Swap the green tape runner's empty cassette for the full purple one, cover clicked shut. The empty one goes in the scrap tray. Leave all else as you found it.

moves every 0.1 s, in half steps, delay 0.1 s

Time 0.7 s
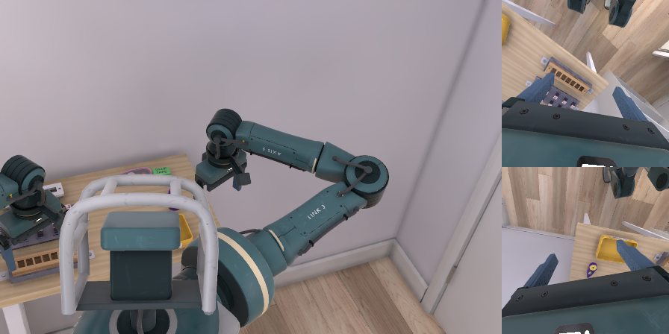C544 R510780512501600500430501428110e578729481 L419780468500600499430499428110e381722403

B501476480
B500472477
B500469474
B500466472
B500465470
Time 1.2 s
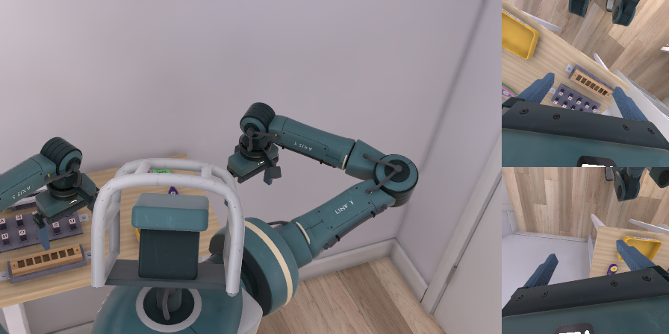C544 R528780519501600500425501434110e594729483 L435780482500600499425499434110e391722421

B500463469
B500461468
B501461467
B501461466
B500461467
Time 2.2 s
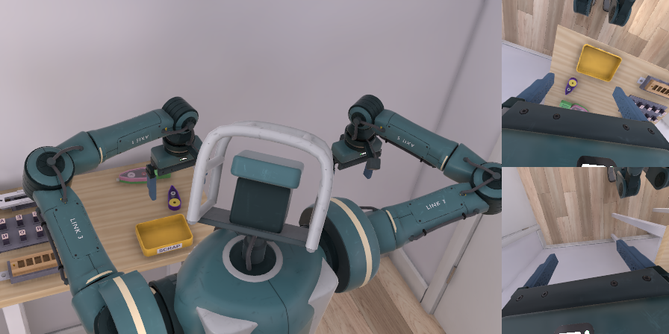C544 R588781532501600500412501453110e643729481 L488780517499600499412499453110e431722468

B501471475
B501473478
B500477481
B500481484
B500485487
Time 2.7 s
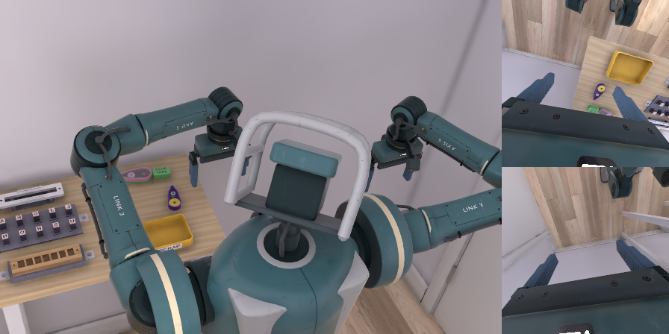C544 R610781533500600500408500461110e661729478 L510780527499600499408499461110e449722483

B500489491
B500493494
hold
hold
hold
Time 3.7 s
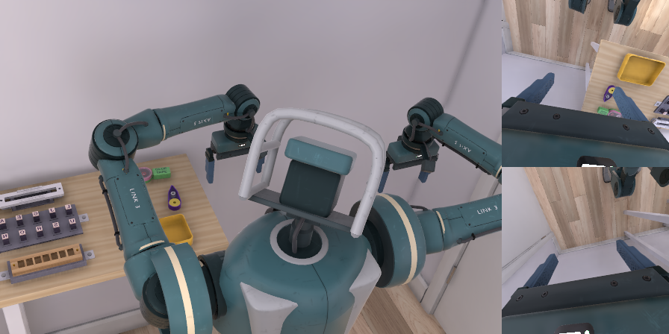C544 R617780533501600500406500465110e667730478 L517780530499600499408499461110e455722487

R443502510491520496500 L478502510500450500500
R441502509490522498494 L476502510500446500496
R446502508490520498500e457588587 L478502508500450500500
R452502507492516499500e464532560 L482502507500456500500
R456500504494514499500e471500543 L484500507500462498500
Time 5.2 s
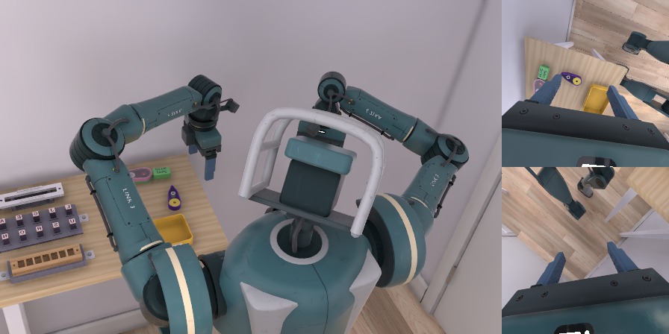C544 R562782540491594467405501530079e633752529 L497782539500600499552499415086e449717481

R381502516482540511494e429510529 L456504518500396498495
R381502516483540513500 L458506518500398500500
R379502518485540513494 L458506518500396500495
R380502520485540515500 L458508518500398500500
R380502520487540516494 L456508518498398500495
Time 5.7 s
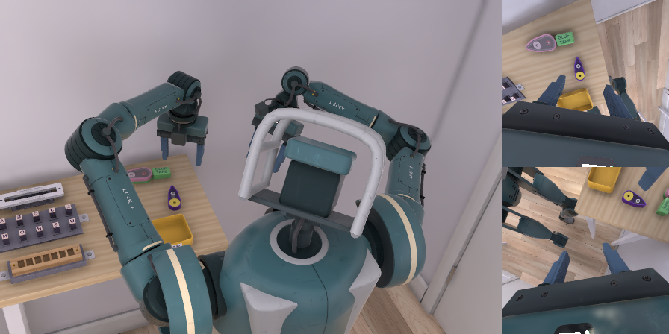C544 R531783545470587460421501561061e613754537 L485784544500600500600500492071e448715480

R380500522486540518500 L458510518498398500500e506494501
R380502522488540518495 L458512516500396500496e508492501
R379504524490542520500 L458514518500396500500e504502503
R379510524490542520494 L456516518500396500495e493516505
R381516524492540521500 L456520518498396500500e490526508
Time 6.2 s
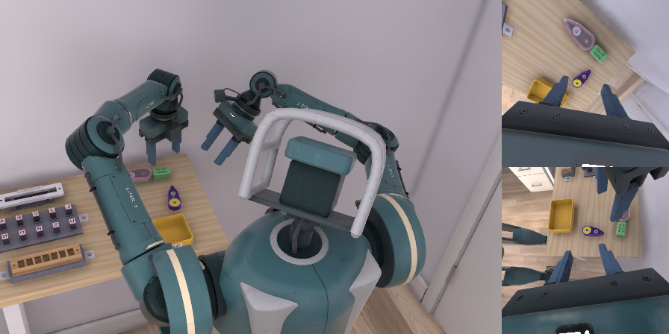C544 R500784550445576466447501585050e596758539 L474786549500600500566500575062e448715480

R390530524492536519496 L456526518498398500496e490530508
R404546522495532517500 L460536517498404500500e496530511
R431554519497526514500 L469540514500422500500e494528509
R463550513500516508500 L482538509500452500500e495526507
R486536508 L491528502500478500500
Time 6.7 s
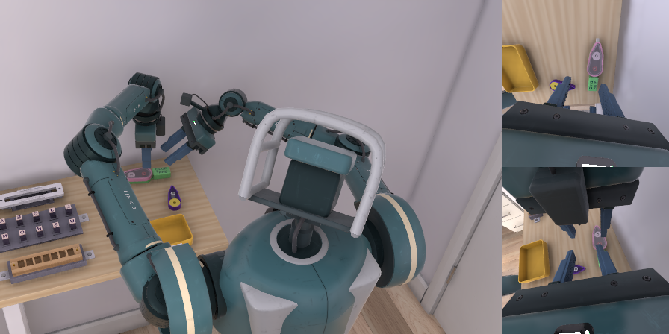C544 R474793556427566480474501597040e582765537 L464794554500600500487500599053e447722482

hold
R502504500500500502500 L498504500
R502500500
hold
hold
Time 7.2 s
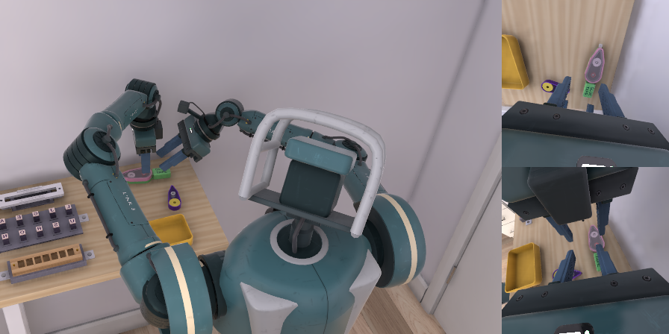C544 R472798556426564482477500597040e582768536 L462798554500600500477500597053e446724483

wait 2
R497510507 L499510506
R491522517 L498522510
R485536526 L495538517
R485542528 L492544521502498502500
R490546520 L495548517e503546515
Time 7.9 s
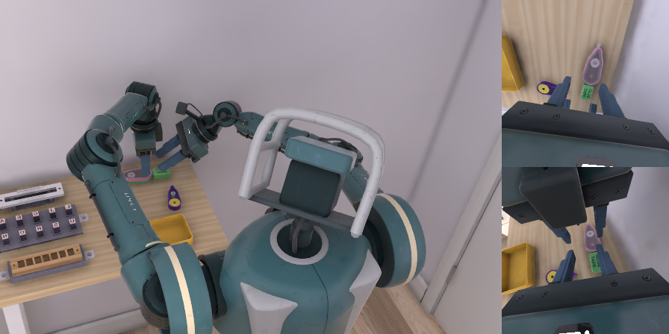C544 R470802559426564482477500597040e578769535 L462802556500600500477500597053e447728485

R494542511 L498544512e500542510
R497536506 L497538506e502528509
R500530502 L497528504
R500518500 L500516500
hold
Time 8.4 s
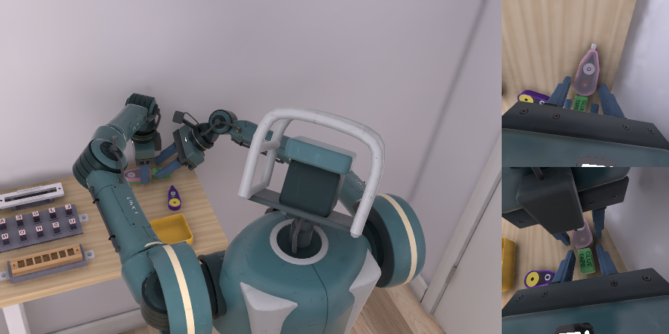C544 R469812562426564482477500597040e574774533 L461812559500600500476500597053e448736488

L500500500
hold
R500500500500500500461 L500500500500500500460
L500500500500500500460
L500500500500500500460
L500500500500500500460
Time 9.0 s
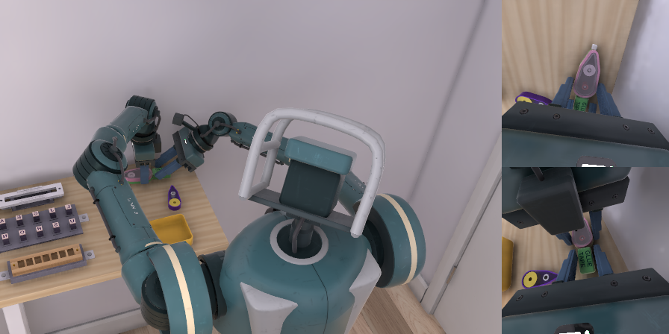C544 R469813562426564482477500597028e574774533 L461813559499600500476499597041e448736488

hold
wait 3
R500506502
R500514502
R500522502
R502528502 L500498500498500498500
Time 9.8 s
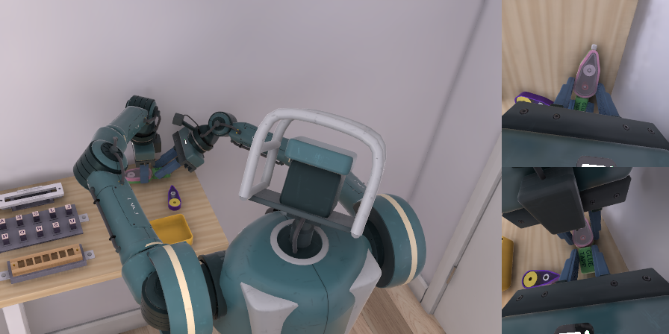C544 R469813562425564482476500597025e573774533 L461813559499600501476499597041e448736488

R502532502 L500492500
R502536502 L502486500
L500482500
L498482502
L498480502
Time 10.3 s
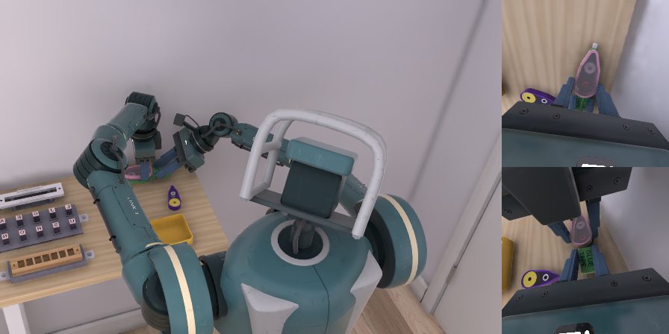C544 R469813562424563481476500597025e573775532 L461810559500600500476500597041e448735487

L499480504
hold
L497498504
hold
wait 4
L497506504
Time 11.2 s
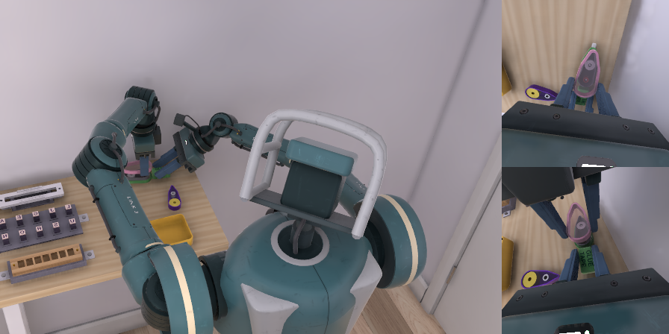C544 R469813562424563482476500597025e573775532 L461806559500600500476500597041e448733487

L497506506
L497506506
hold
hold
R502522502 L501502492
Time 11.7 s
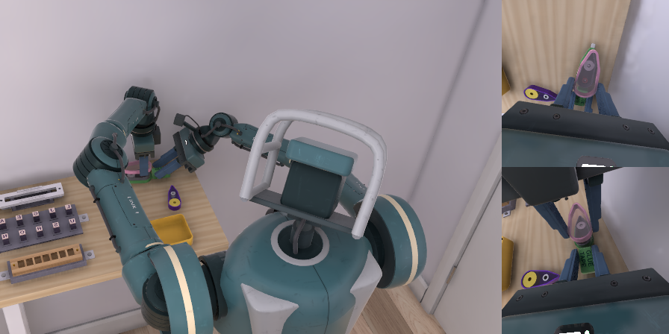C544 R469813562424563482476500597025e573775533 L461807559500600500476500597041e448734487

R502508502 L504502478
R502502502 L508498457500502500500
R502500500501500496515 L515496442
L518506436500502500500
R500500500 L515522444500502500500
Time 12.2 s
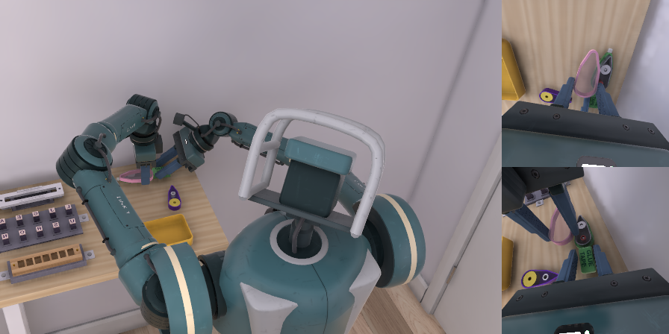C544 R469813562425564482476500597035e574774533 L463807550500600501477499597041e442729482

L509532463
R498500500 L503536482
L501534494
R500498500 L502526498
R502488500 L502514500
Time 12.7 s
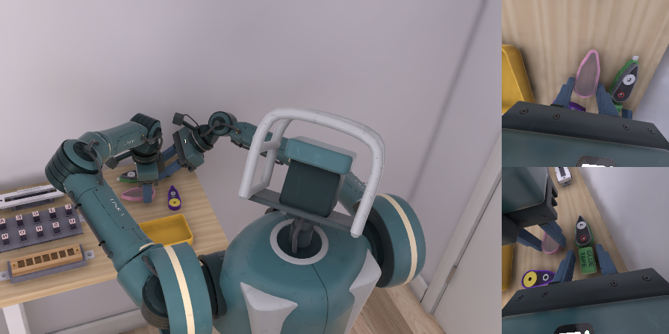C544 R469813562425564482476500597040e574774533 L464815543500600500478500598041e438728478

R502472500
R510454502
R524442504
R553450512
R578466519
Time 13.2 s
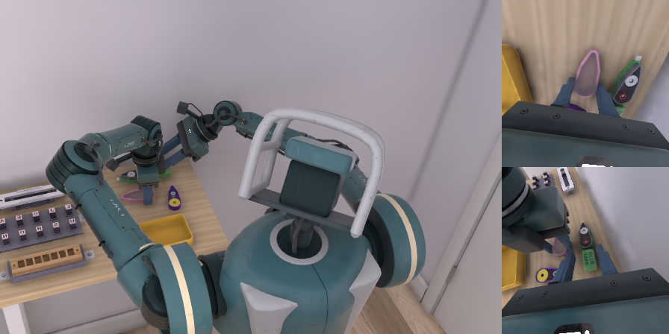C544 R472802563425564482476500597040e577770535 L465815543500600500478500598041e438729479

R593478524
R595482524
R588486521
R580486519
R561490514
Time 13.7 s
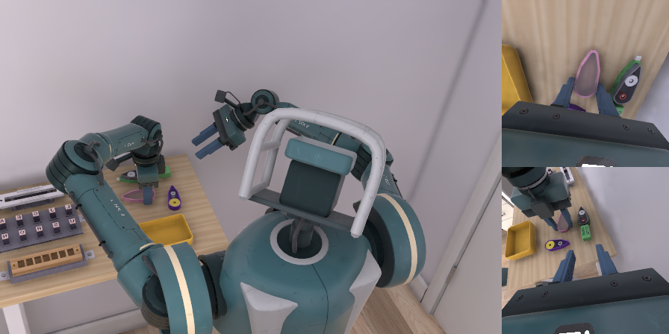C544 R496797569425564482477500597040e597769537 L465815543500600500478500598041e438729479

R539494509 L500502500500500500511
R517498505
hold
hold
R500500500
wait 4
L500498498
L500496498
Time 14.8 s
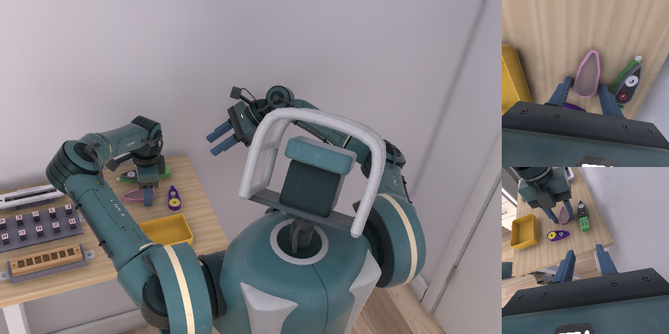C544 R503795571425564482476500597040e604768537 L465816543500600500478500598052e438729479

hold
hold
hold
L502486500
L500470502500500500497
L497454518
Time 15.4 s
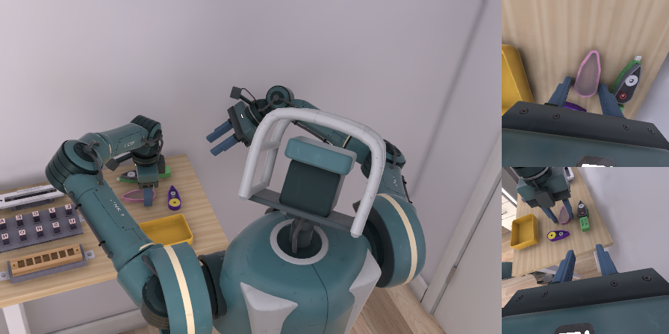C544 R503795571425564482476500597040e604768537 L465814542500600500478500598052e438729478

L491450537
L484466560
L480488572498498500497
L484502562
L490502543
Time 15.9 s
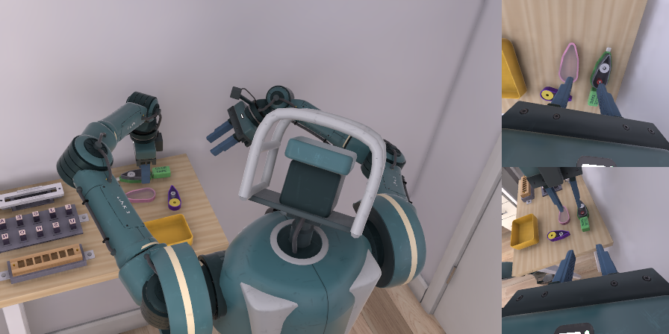C544 R503795570425564482476500597040e604768537 L462805554500600500477500597046e444730483

L494500521
hold
hold
hold
hold
L500508500
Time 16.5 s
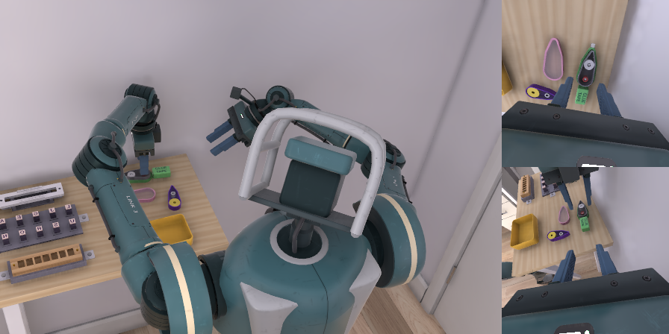C544 R503795571425564482476500597040e604768537 L461805559500600500477500597046e448733487

L500518502
L500528502
L500532502
L500528500
L500522500
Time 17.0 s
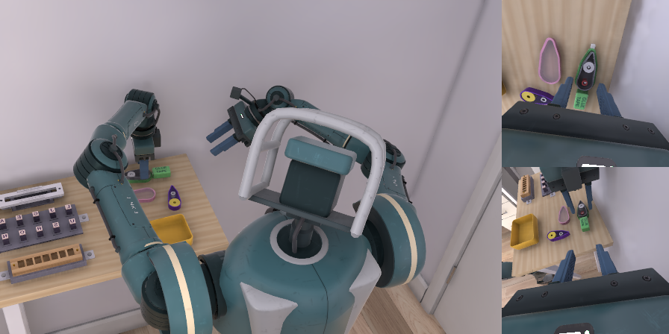C544 R503795571425564482476500597040e604768537 L461810560500600500477500597046e449736488

L500512500
hold
hold
L500500500500500500482
hold
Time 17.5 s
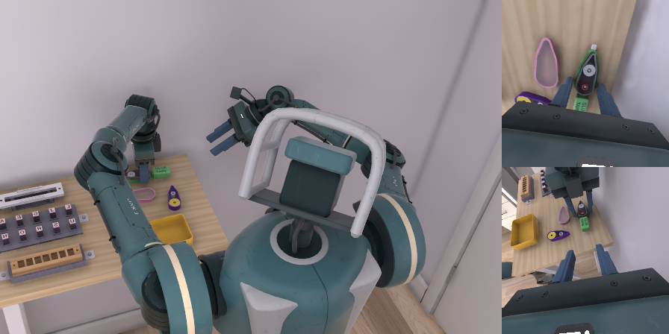C544 R503795571425564482476500597040e604768537 L461813560500600500477500597046e449738488

hold
hold
hold
hold
L500484500
L502466498
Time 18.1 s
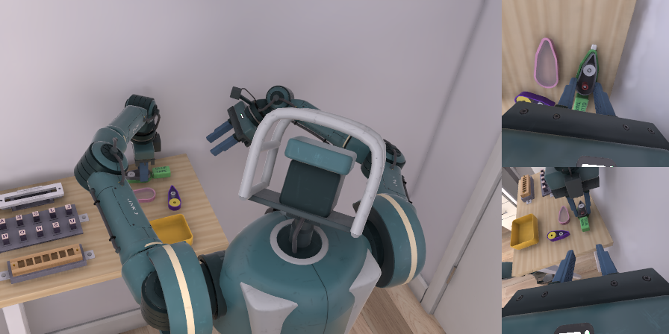C544 R503795571425564482476500597040e604768537 L461813560500600500477500597032e449738488

L509448483
L517444463500502500500
L529462432e462438456
L540488410500504500500
L546502397
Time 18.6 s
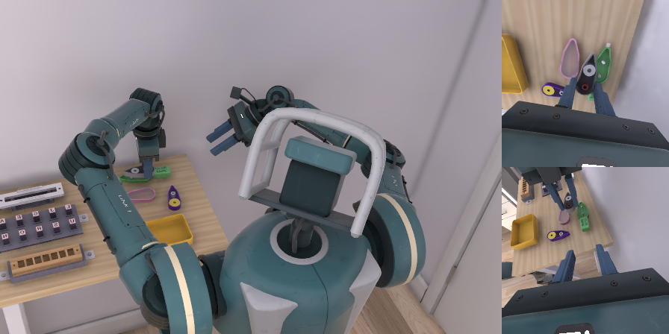C544 R503795571425564482476500597040e604768537 L465803549500600500478500598032e443727482

L547504395500504500500
L547504395
L547506395498504500500
L543506400498504498500
L540504408e491472470
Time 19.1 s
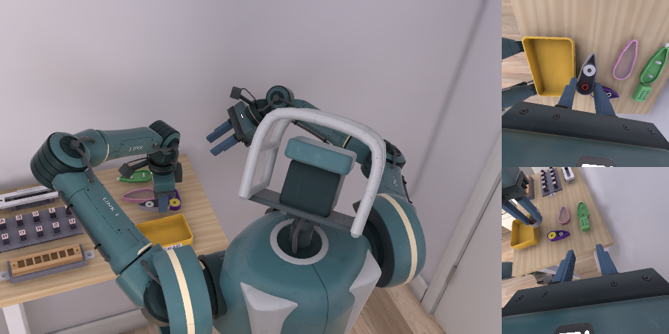C544 R503795571425564482476500597040e604768537 L477804522499600501482499598032e435717470

L532504431498502500500
L521502453498502500500
L510502478
L503500493
hold
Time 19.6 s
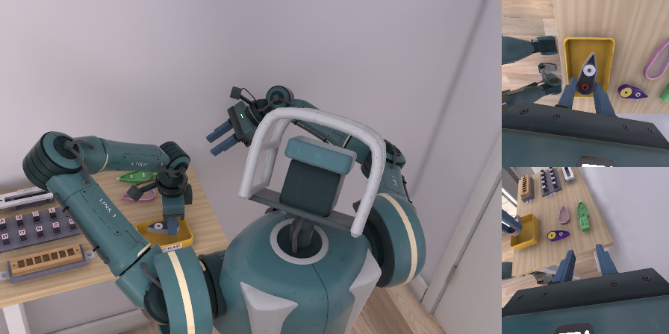C544 R503795571425564482476500597040e604768536 L482804509500600500483500599032e433712464

L500500500
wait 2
L495510503
L491520504500502500500
L493530503
L498532500
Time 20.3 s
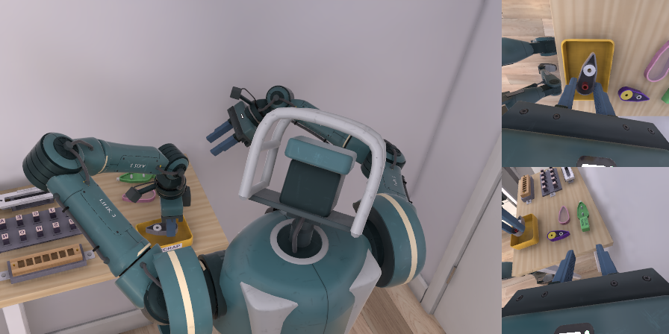C544 R503795571425564482476500597040e604768536 L481807509500600500484500599032e433713465

L500530500
L500526500
L498516500
L498506500500500500511
L500500500
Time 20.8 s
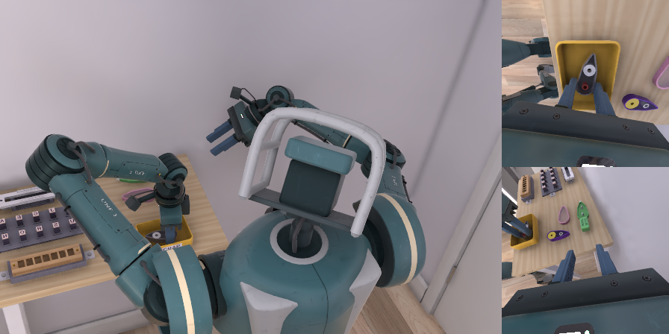C544 R503795571425564482476500597040e604768536 L481813509500600500484500599033e433716468

hold
hold
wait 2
L500484500
L499468504500504500500
L501458516500526500500
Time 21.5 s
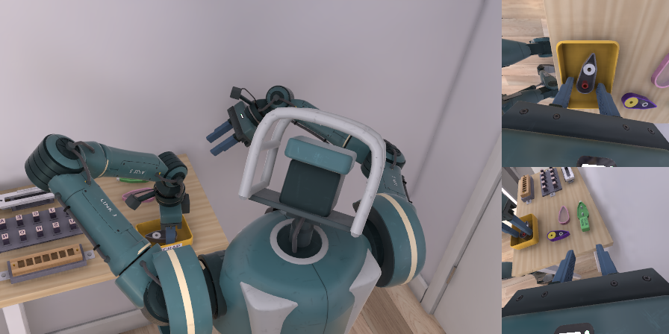C544 R503796571425564482476500597040e604768536 L481811509500600500484500599043e433716467

L502458533500552502500
L502474543500572502500
L501492549500582500500
L500504551500586500500
L500504553502586500500
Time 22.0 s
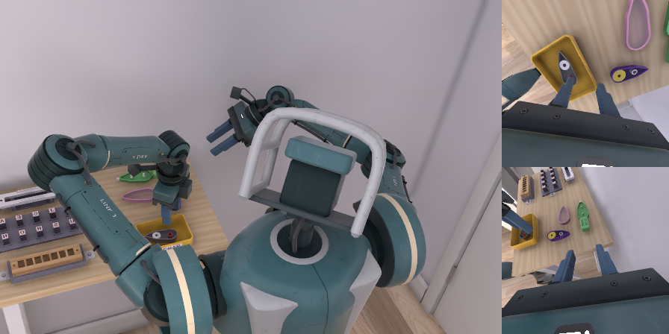C544 R503795571425564482476500597040e604768536 L481804519500600500538500593043e433717469

L502504551502586500500
L502504551502586500500e517522528
L501506549502582502500
L502504545502574502500
L501504535500558500500
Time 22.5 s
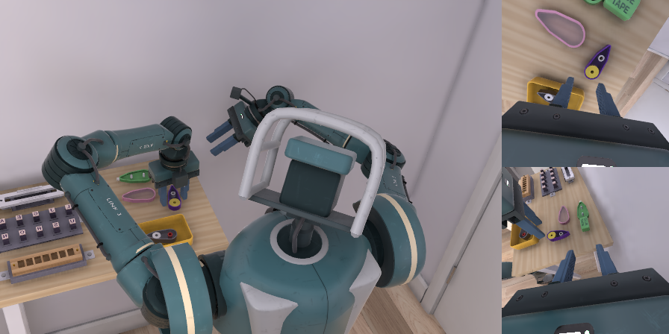C544 R503796571425564482476500597040e604768537 L482806532500600500591500541043e437724476

L502502523500538500500
L500500510500520500500
hold
hold
hold
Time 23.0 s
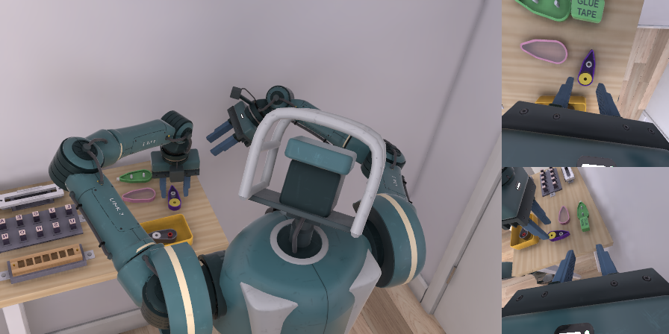C544 R503795571425564482476500597040e604768537 L483806536500600500598500518043e439727479

hold
L500508500
L500518500
L500528500500498500500
L500532502
L500530502
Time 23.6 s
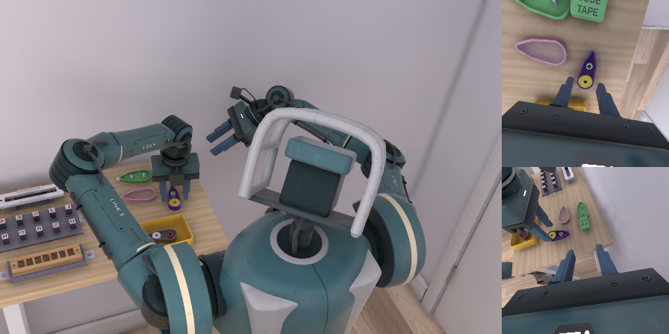C544 R503795571425564482476500597040e604768537 L483810536500600500598500519043e439729479

L500522500
L500512500
hold
hold
L500500500502500500485
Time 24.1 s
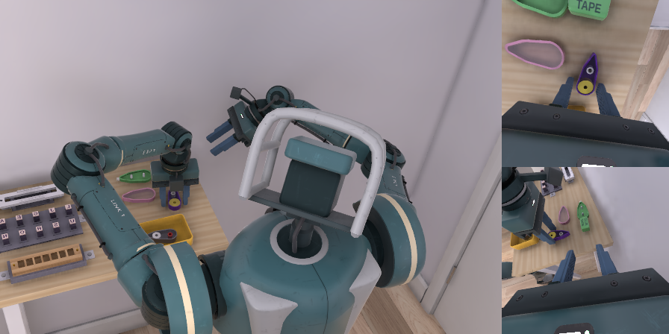C544 R503795571425564482476500597040e604768537 L482814536500600500598500519043e439732480

hold
L500500500500500500500
hold
hold
hold
L500486500
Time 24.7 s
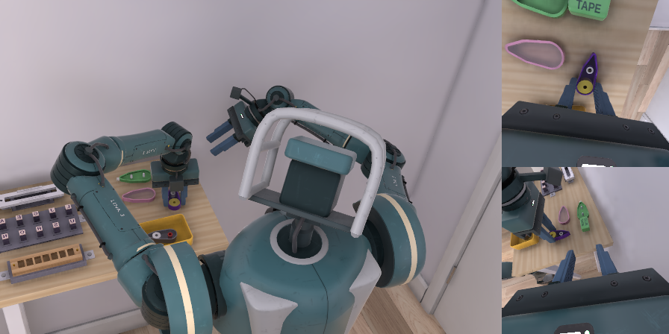C544 R503795571425564482476500597040e604768537 L482814536500600500598500519032e439731480

L500472500500496500500
L493458505500480500500
L484454511500462500500
L474466519500442500500
L469484523498428500500
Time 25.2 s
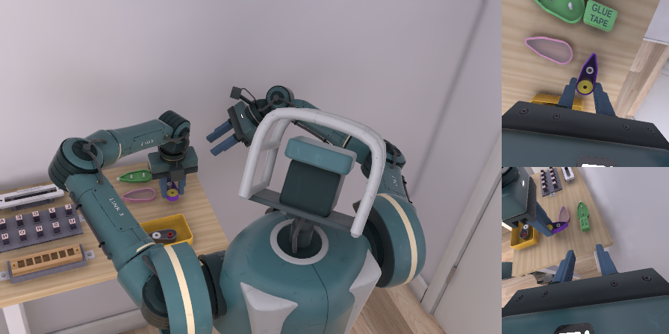C544 R503795571425564482476500597040e604768537 L480806538500600501593500537032e439728479

L467498524498422500500e507494503
L467502524500424500500e507494503
L467500524502424500500e507494503
L469502525500422500500
L467502524500422500500
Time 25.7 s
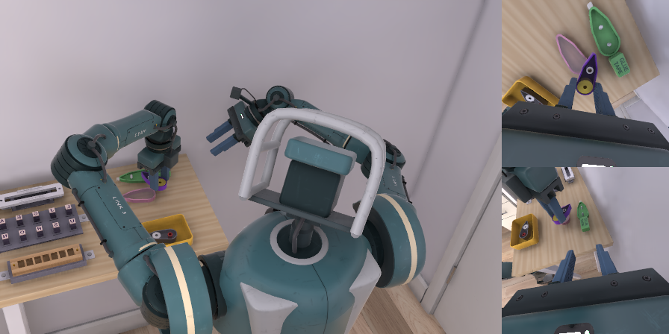C544 R503796571425564482476500597040e604769537 L472805544500600500548500588032e440726479

L467502524500422500500
L470502521500428500500
L474502519500436500500
L481502515500452500500
L486502510500468500500
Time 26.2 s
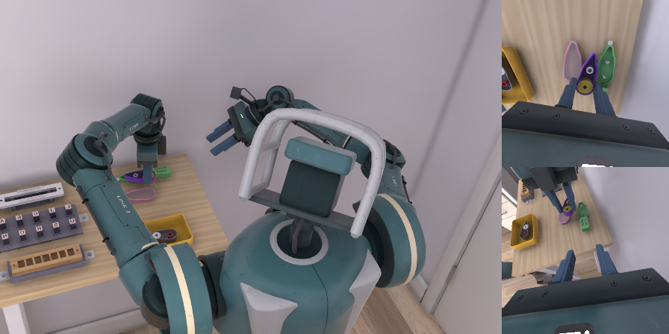C544 R503795571425564482476500597040e604769537 L464805550500600500486500599032e442727481

L493500505500484500500
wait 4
L500500500
hold
hold
L496502511
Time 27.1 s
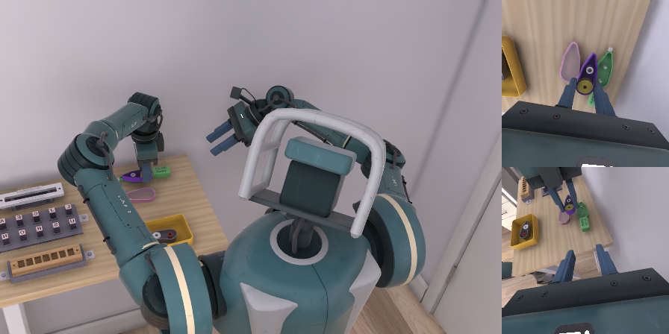C544 R503795571425564482476500597040e604769537 L463805551499600500476500597032e443728482

L494504523500498500500
L491510535
L488514541
L490520531
L493524513
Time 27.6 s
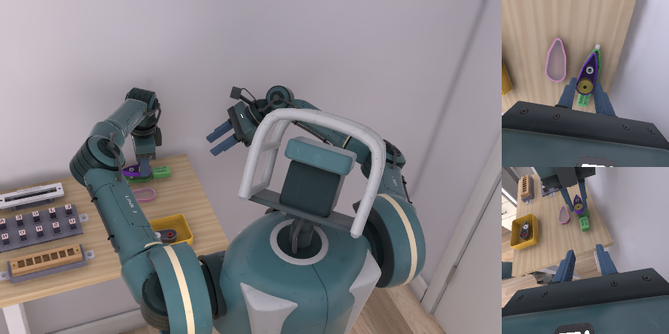C544 R503795571425564482476500597040e604769537 L461807559500600500475500597032e447732486

L496522501
L498520500
L500518500
L500516500
hold
